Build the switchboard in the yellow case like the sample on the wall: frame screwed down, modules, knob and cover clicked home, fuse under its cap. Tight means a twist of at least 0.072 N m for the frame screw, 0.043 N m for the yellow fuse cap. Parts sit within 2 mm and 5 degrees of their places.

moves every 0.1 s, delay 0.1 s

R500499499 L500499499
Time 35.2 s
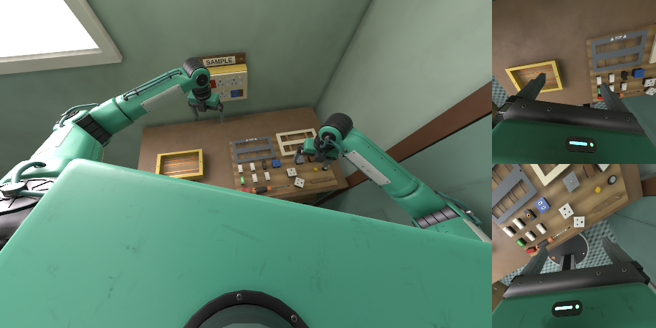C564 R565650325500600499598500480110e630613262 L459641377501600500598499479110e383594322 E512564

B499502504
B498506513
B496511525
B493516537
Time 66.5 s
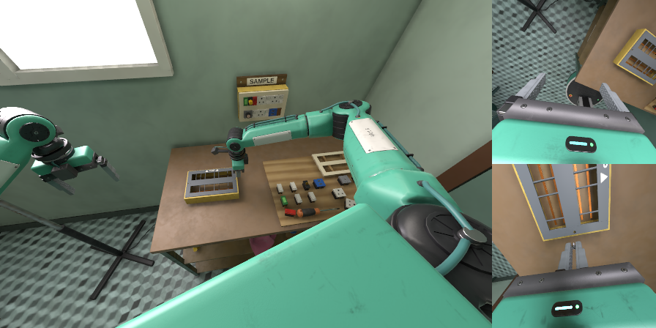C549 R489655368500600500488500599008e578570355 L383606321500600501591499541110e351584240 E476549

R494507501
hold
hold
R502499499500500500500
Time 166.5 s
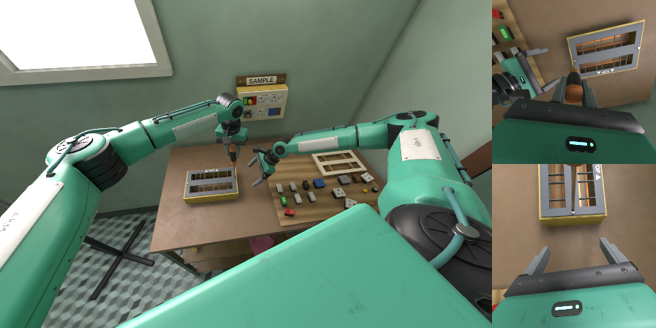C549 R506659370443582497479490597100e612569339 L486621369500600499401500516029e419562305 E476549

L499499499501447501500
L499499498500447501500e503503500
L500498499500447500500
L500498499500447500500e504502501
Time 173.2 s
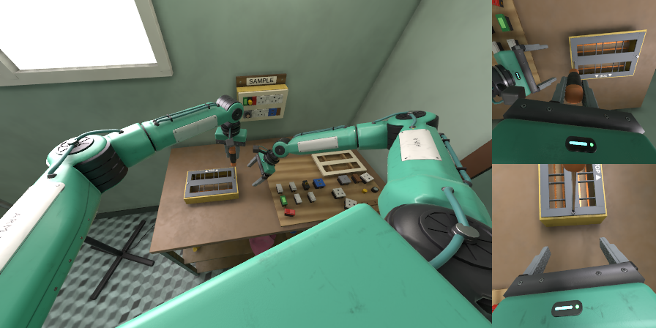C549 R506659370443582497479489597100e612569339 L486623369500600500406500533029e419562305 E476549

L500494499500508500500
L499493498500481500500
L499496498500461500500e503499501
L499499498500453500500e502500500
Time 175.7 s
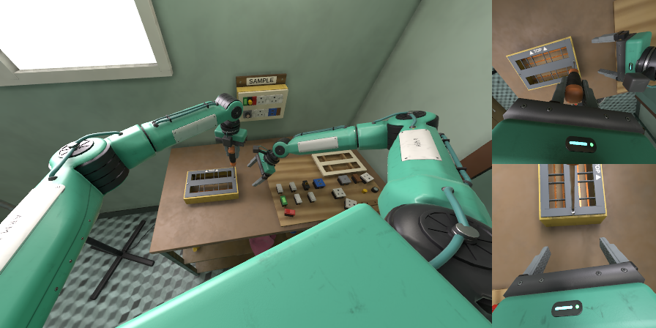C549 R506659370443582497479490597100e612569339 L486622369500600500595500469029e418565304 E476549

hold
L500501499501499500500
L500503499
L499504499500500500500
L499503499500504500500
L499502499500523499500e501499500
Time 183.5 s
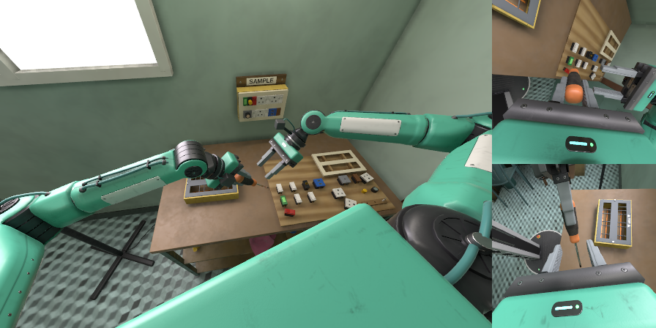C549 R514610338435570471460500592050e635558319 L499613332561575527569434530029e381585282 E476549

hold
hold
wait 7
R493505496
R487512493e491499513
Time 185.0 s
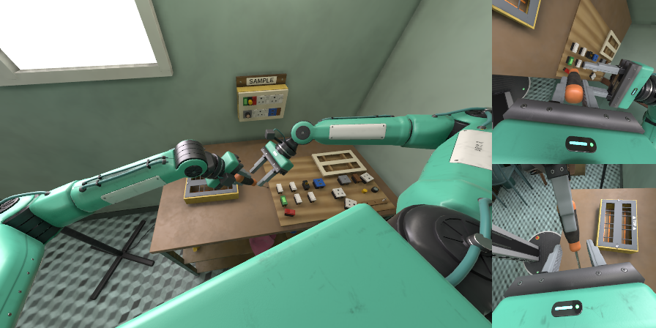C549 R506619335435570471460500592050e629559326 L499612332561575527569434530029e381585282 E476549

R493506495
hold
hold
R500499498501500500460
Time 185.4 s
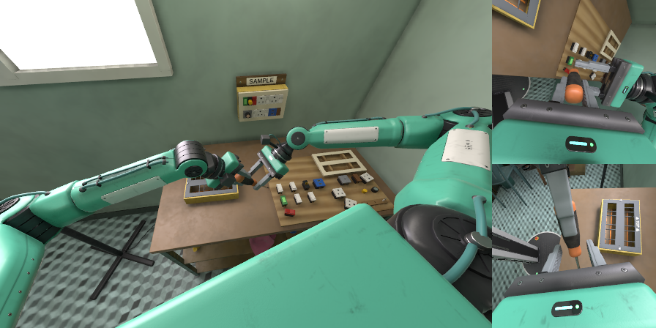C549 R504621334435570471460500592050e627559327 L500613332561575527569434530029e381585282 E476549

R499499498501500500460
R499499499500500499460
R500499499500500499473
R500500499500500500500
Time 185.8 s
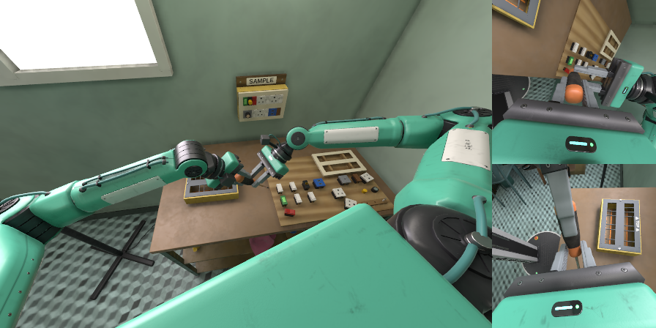C549 R504621334435571472460500592027e627559327 L500613332561575527569434530029e381586282 E476549

hold
hold
hold
hold
L499498498500500500520
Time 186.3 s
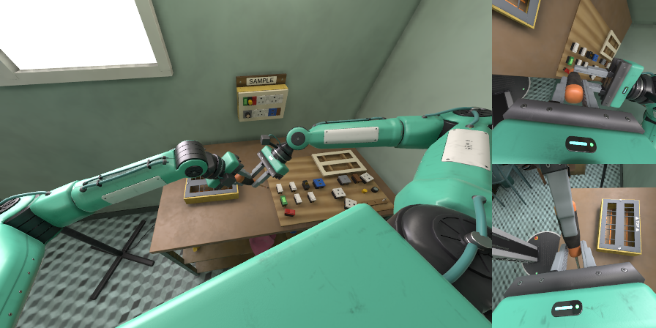C549 R504621334435570472460500592027e627559327 L500613332561575527569434530029e381585282 E476549

hold
hold
R499498498
L496496497500500501500
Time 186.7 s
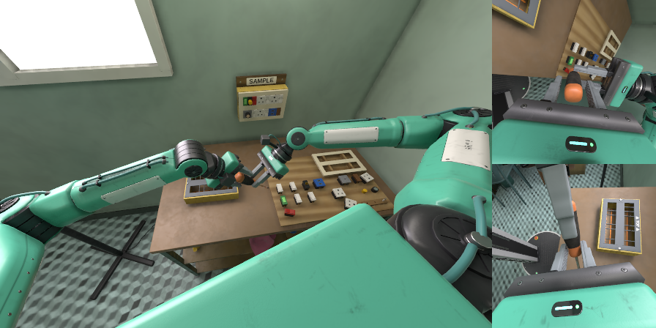C549 R504621334435571472460500592027e627559327 L499612332561575526569434530049e381585282 E476549

L490489495499500502500
L482479491498500504500
L473471487497500507500
L464472485497500508500e480468491
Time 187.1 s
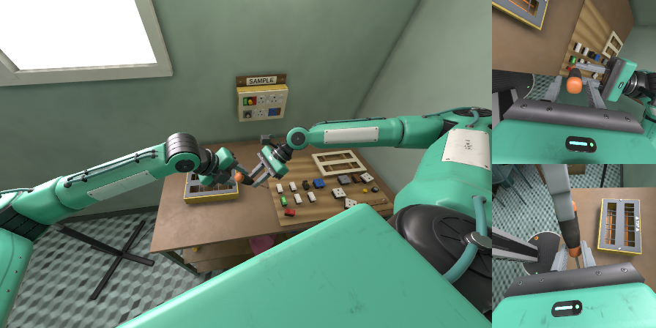C549 R504621334435571472460500592026e627559327 L492604329555580524573440532049e376578281 E476549

L456482484496500509500
R504502498500501498500 L450491484496500509500
R513506498501502496500 L447497485496500509500
R525511498503503492500 L446500485496500509500
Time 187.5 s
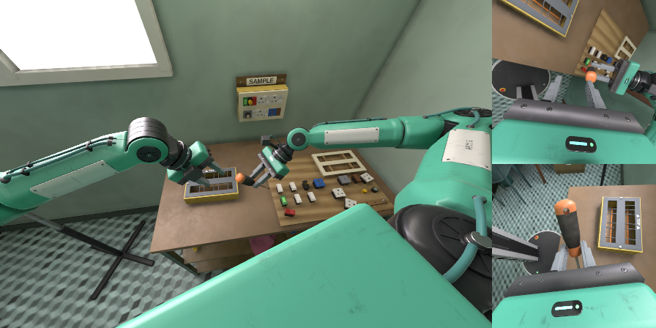C549 R507622334437573473461500592027e629559326 L471599323544588520580452535049e365569271 E476549

R537516497503504488500 L447501485496500509500
R544520496504504486500 L446501485495500509500e476488468
R547522496504505485500 L446501485495500509500e479488468
R549522497504505485500 L445501485496500509500e482489468
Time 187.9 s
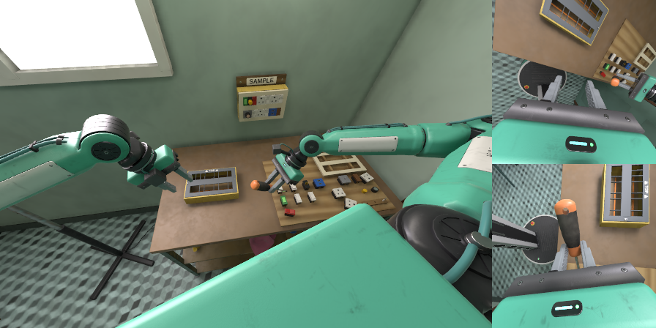C549 R523630333449583480467502594026e635559318 L450600317533593515585463538049e356565261 E476549

R549521497505505484500 L445501485496500509500
R550522496505505484500 L445501485495500510500
R549521496504505484500 L446500485495500510500
R550521496504506484500 L446500485496500509500
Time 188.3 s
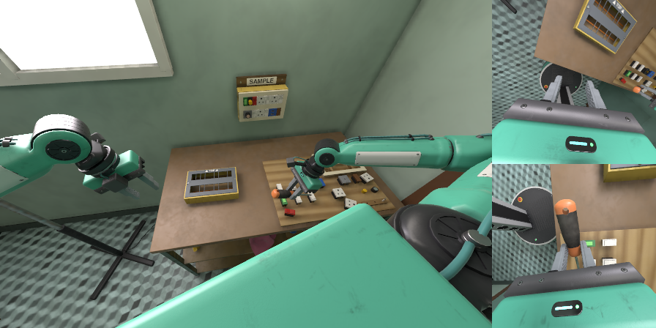C549 R548641332471595490476502597026e644558303 L423600311518598508590480539049e347560242 E476549

R550521497505506484500 L445500485496500509500
R548523496504505484500 L447500486496500509500e492493472
R546525496504505484500 L450500487496500509500e493492474
R539531498504504488500 L457500489497500508500
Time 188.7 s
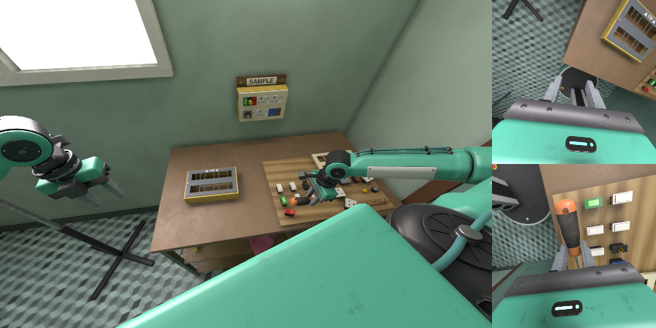C549 R567650331491600498484501599026e648556297 L403600306507600504591492540049e343558232 E476549

R525538498502502494500 L470499492498500506500
R513538498 L482499494498500503500
R505530499500500499500
R501520499 L499500499
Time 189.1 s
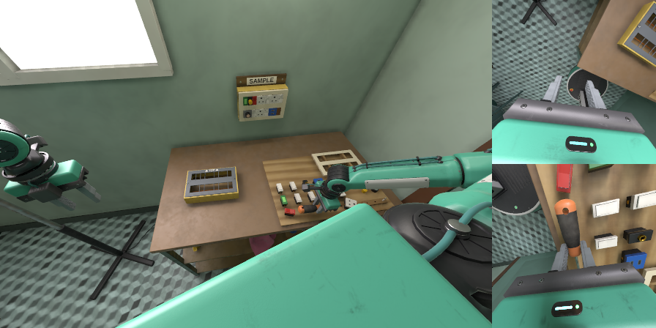C549 R577666330499600500487500599026e647557298 L391600303501600500592499540049e342556224 E476549

R500514499
R500508499
R500502499
hold
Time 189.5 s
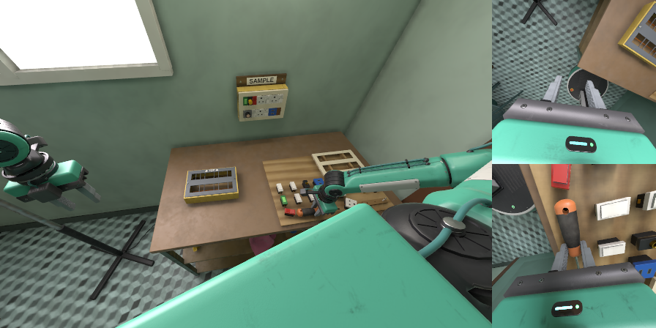C549 R577672330500600500487500599026e645559303 L391600303500600500592500540049e342556224 E476549

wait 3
R500499500
hold
R500499500
hold
hold
R500499499501500500520
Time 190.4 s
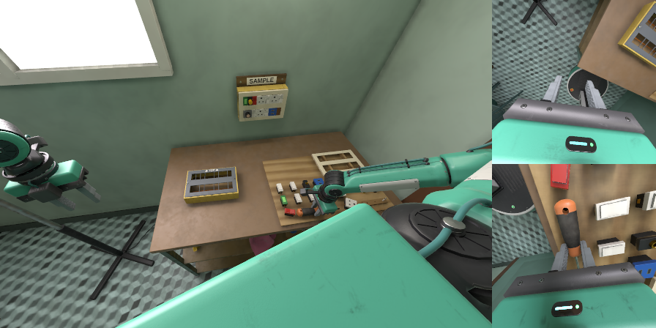C549 R577672331500600500487500599026e645559303 L391600303500600500592500540049e342556224 E476549

hold
R500499499500500500500
hold
R500498499
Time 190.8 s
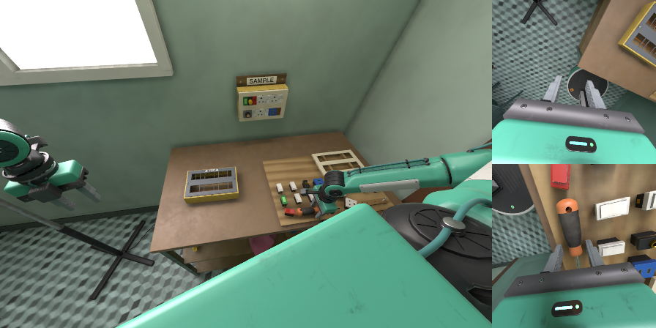C549 R577672331500600500487500599046e645559303 L391600303500600500592500540049e342556224 E476549

R500490499500502500500
R499480499500505500500
R497469498500507500500
R491463498500509500491
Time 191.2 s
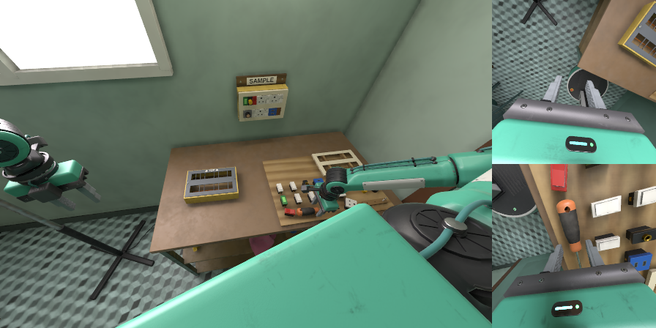C549 R576663331500600500493500600046e647557298 L391600303500600500592500540049e342556224 E476549

R476469497500511500500
R461481496500511500500
R453492496500511500500e478511546
R453500497500511500500e470509552
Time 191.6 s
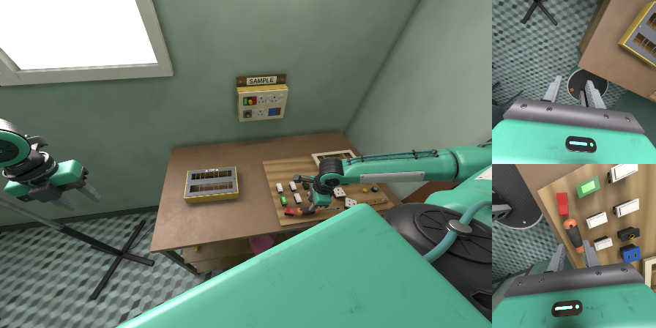C549 R561655329500600501510499599037e642560308 L391600303500600500592500540049e342556225 E476549

R459511497500509500500e467512549
R469522496500506500500
R483522496
R495517498
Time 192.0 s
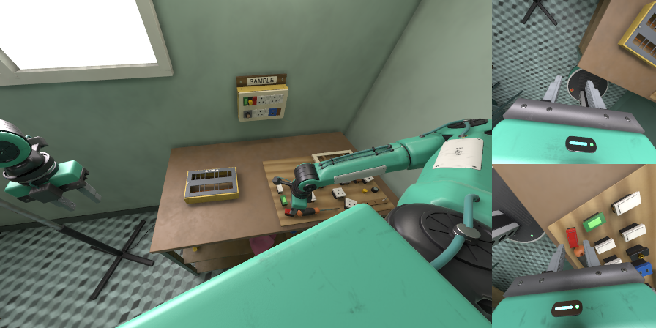C549 R548661328500600500520500598037e632564322 L391600303500600500592500540049e342556224 E476549

R500509499
hold
R500499499
hold
hold
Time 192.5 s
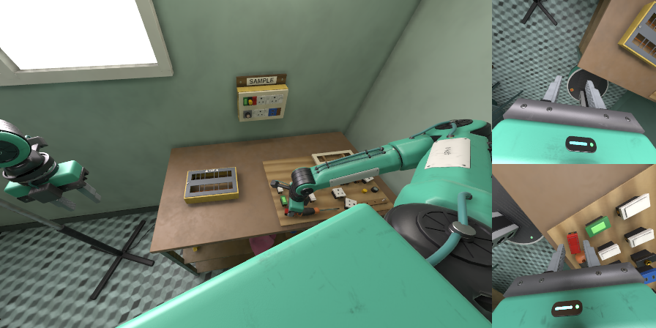C549 R547665328500600500520500598037e629566325 L391600303500600500592500540049e342556224 E476549

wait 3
R500504499500499500500
R501508499500498500500
R501508499
R500507499
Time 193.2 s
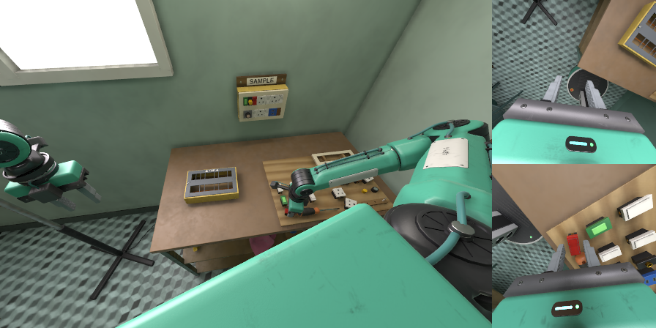C549 R547667328500600500518500598037e628567326 L391600303500600500592500540049e342556224 E476549

R500504499
R501501499
hold
R500499499500500500463
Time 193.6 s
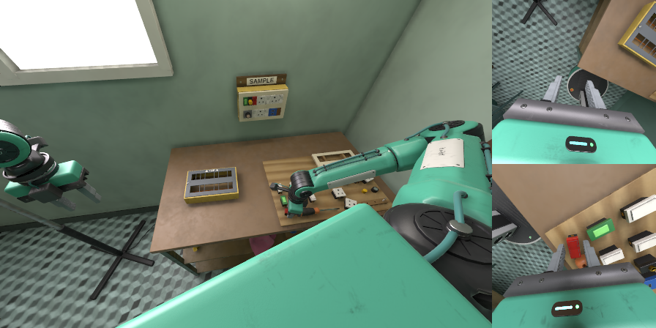C549 R547669328500600500518500598037e628568326 L391600303500600500592500540049e342556224 E476549

R500499499
hold
hold
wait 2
R500489499500503500500
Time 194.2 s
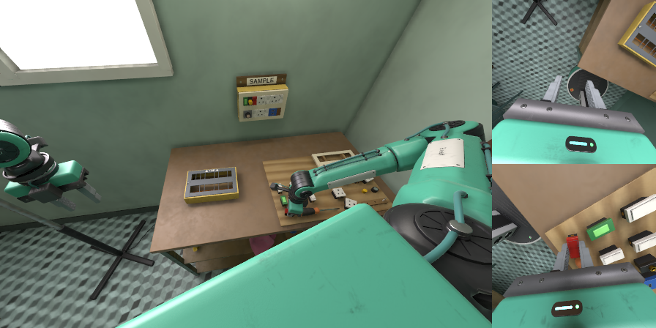C549 R547669328500600500518500598021e628568326 L391600303500600500592500540049e342556224 E476549

R499477500500506500500
R495466502500510500500
R487460504500514500500
R472469511500515500500e482496520
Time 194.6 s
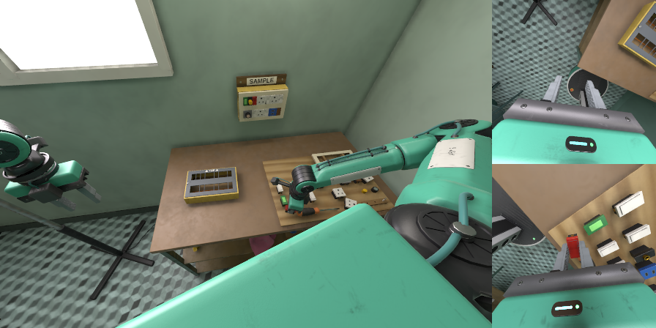C549 R546658329500600500530500595021e630564324 L391600303500600500592500540049e342556224 E476549

R459483518500515500500e464500536
R452493521500516500500
R452498521500516500500
R452499520500516500500
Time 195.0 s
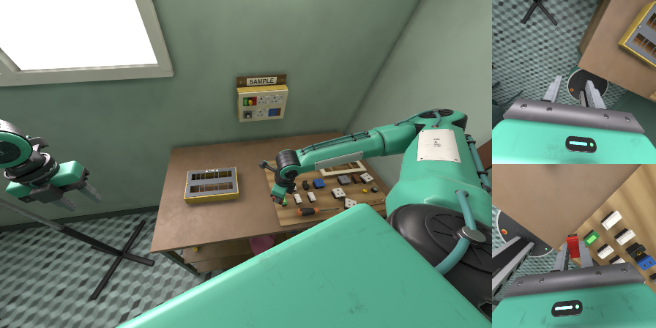C549 R528652337500600500552500585021e613566340 L391601303500600500592500540049e342556224 E476549

R452498520501516501500
R452498520501515501500e454506524
R452499520500515500500e452504522
R452499521500516500500e453507518
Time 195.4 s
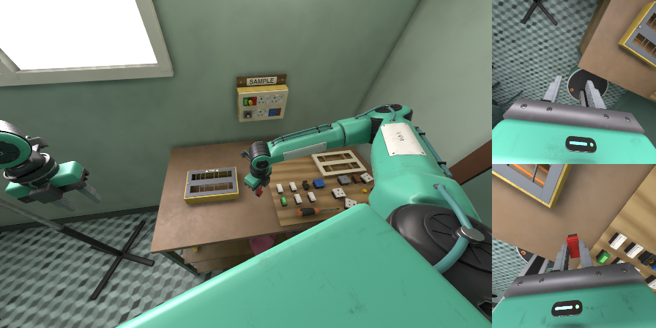C549 R506651347500600500571500570021e592569351 L391601303500600500592500540049e342556224 E476549

R452499521501516501500e455508514
R453499520501516501500e454505512
R452499520501516501500
R453499521501515500500
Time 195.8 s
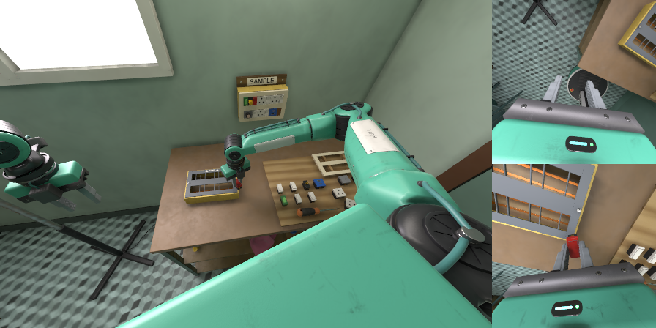C549 R484651356501600500586499550021e571571356 L392600302500600500592500540049e342556224 E476549

R453499521500516500500
R453498521500516501500
R453499521501515501500e451504499
R455500520501515501500e450502497 L501499499
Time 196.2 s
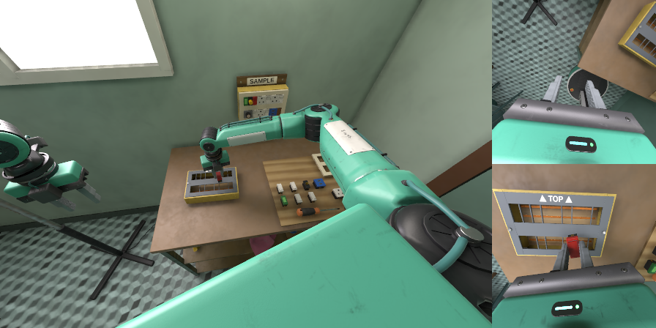C549 R463651366501600499596499528021e550574357 L392600302500600500592500540049e343556224 E476549

R459501518501514501500
R471505513501508501500
R483508508501503500500
R494505504
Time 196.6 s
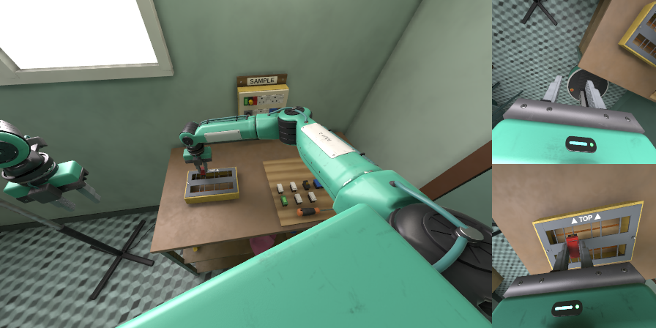C549 R447653372501600500599499511021e535576355 L392600302501600500592499540049e343556224 E476549

R500501502
hold
hold
hold
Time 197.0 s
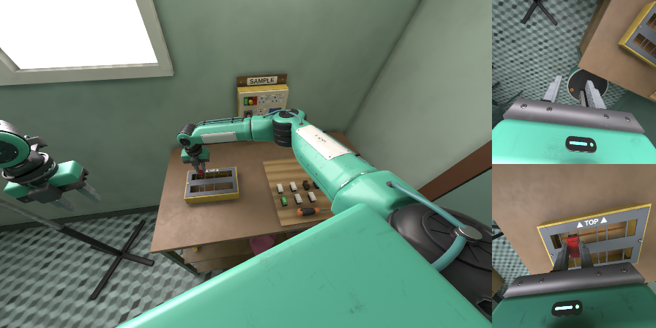C549 R446654373501600500599499511021e534576354 L392600302501600500592499540049e343556224 E476549

hold
R502499499
R503499499
hold
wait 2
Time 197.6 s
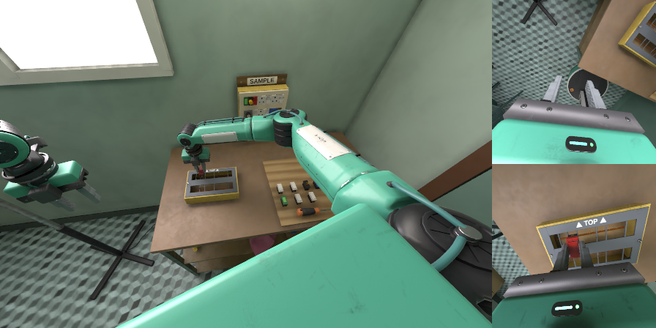C549 R446654373501600500599499511021e535576355 L392600302501600500592499540049e343556224 E476549

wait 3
R501505499500499500500
R501511499
R501513499500499501500
R501513500
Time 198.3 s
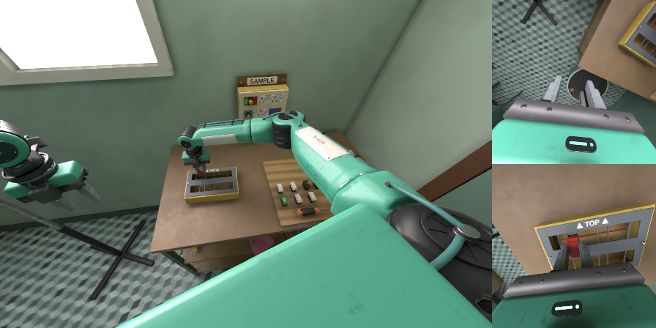C549 R446658373500600500599500513021e534579354 L392600302501600500592499540049e343556224 E476549

R501514500
R501516499
R501517499
R501517499500500500500
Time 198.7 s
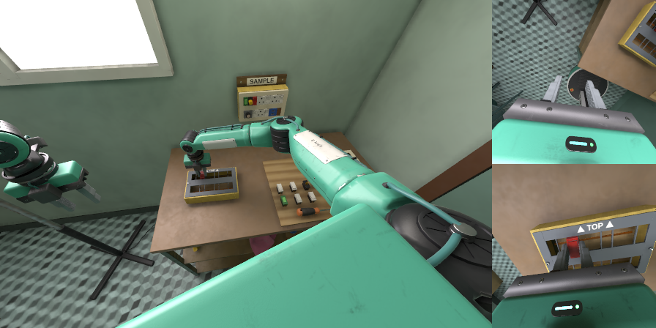C549 R446663374500600500599500513021e533581353 L391600303500600500592499540049e342556224 E476549

R501513499
hold
hold
R502507499
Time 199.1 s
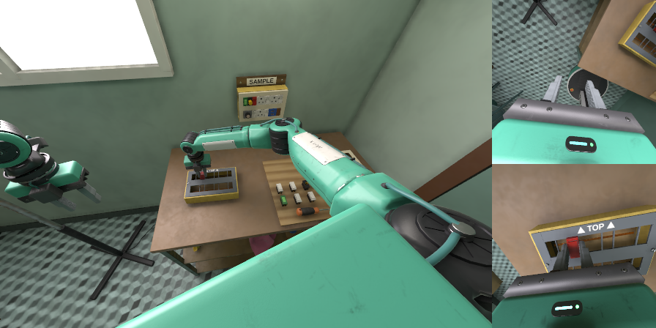C549 R445664374500600500599500513021e532583354 L391600303500600500592499540049e342557225 E476549

R502503499500500500510
R502501499500500500509
hold
hold
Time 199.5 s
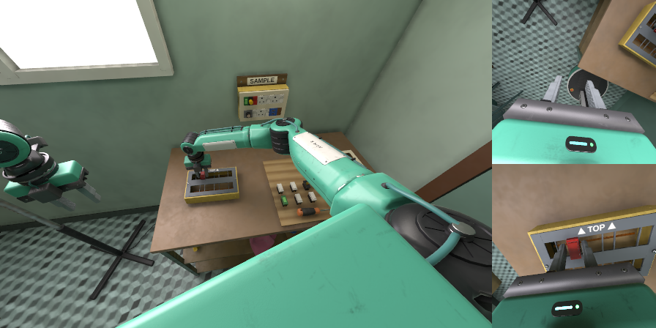C549 R446664373501600500599499513030e533582352 L392600302501600500592499540049e343556223 E476549

R502496499
R503489499500497500500e499492502
R506481499500493500530
R518476499500489500500
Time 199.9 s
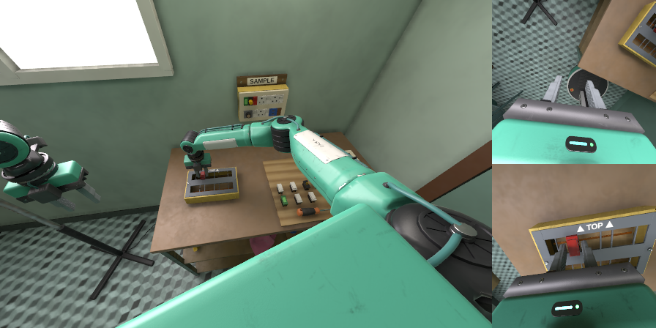C549 R447660373501600501598499518042e535579354 L392600302501600500592499540049e343556224 E476549

R532477497500486500500
R544484497500484500500
R550495496499482500500e545491505 L502499499500500501500
R552499496499482500500
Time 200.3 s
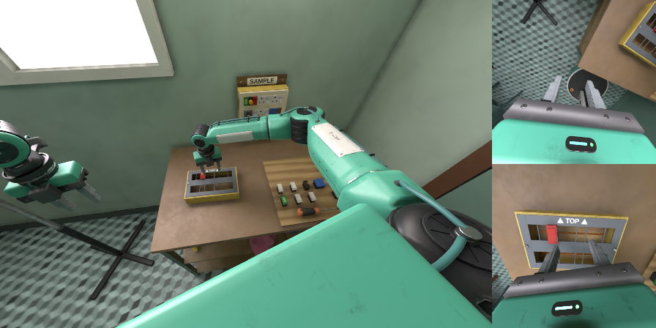C549 R464654372500600501591500541060e553574357 L391600302500600500592500540049e342556224 E476549

R552499496500483500500
R551500495500483499500
R551500495499483499500
R551500496499483500500e544493492
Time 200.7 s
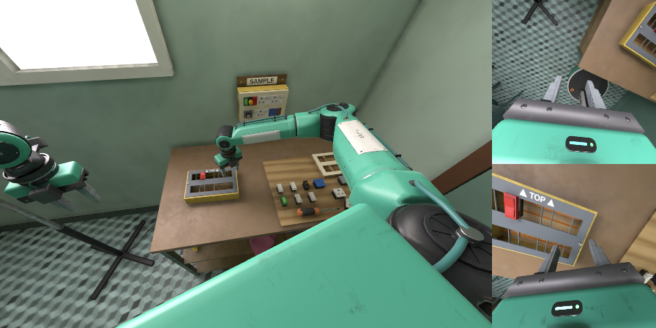C549 R484654370500600501579499561060e570572356 L391601302500600500592500540049e342556224 E476549

R551500496500483500500e543491490
R551500496500483500500
R551500496500482500500
R551499495500483499500
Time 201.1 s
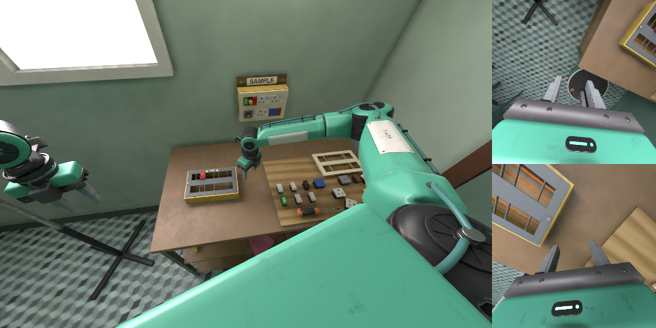C549 R509654369499600501557500582060e596568349 L391600302500600500592500540049e342556224 E476549

R551499495500483499500 L501499499
R550500496500483500500
R551500495499483500500e538490476
R551499495499483499500
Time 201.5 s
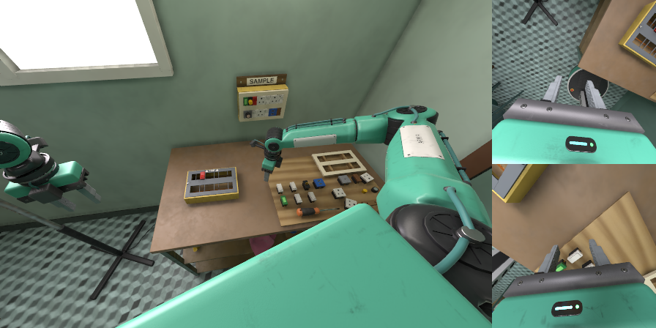C549 R529654367499600501536500593060e610566342 L391600302500600500592500540049e342556224 E476549

R550499496500482499500
R550500495500482500500
R551500495500483500500
R550500495500483500500
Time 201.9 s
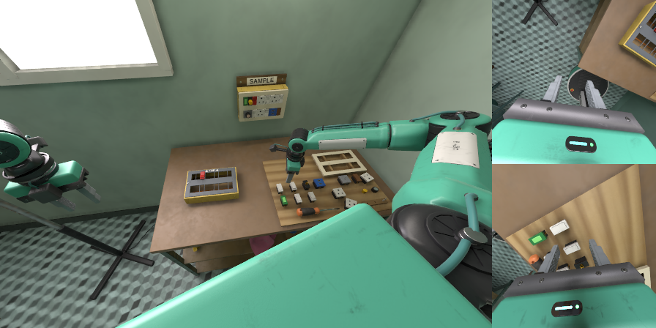C549 R552654366499600500509500600060e627562329 L391600302500600500592500540049e342556224 E476549

R548503496500484500500
R541514497500487499500
R531524497500491499500
R517524498
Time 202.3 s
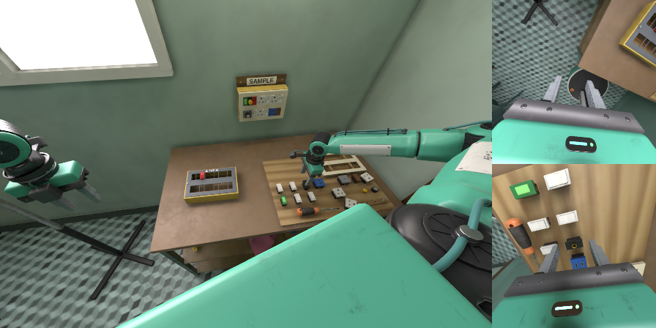C549 R571658364500600500487500599060e637561316 L391600303500600500592500540049e342556224 E476549

R506518499501499500500
R501509499
R500502498500500500500
hold
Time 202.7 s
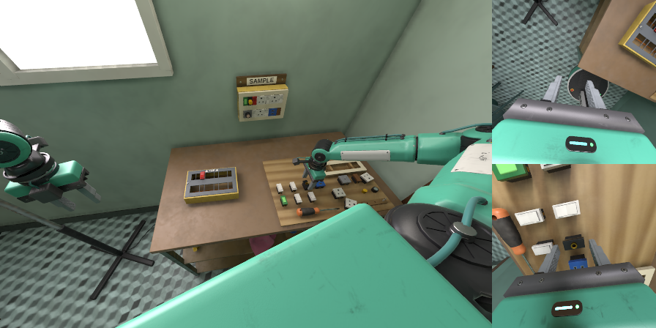C549 R574665364500600500485500599060e638562315 L391600303500600500592500540049e342556224 E476549

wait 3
R499498500
R498498500
hold
hold
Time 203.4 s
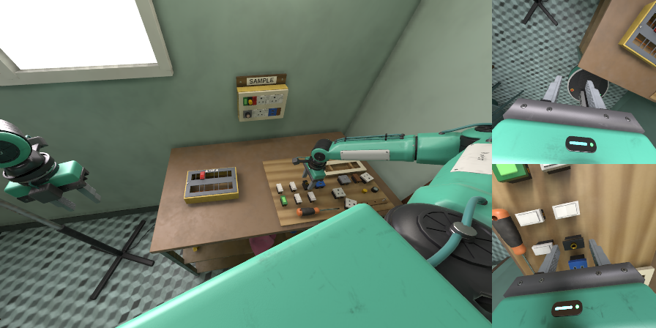C549 R574665364500600500485500599060e637562315 L391600303500600500592500540049e342556224 E476549

hold
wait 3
R495493498
R489489497
R479492495e492498512
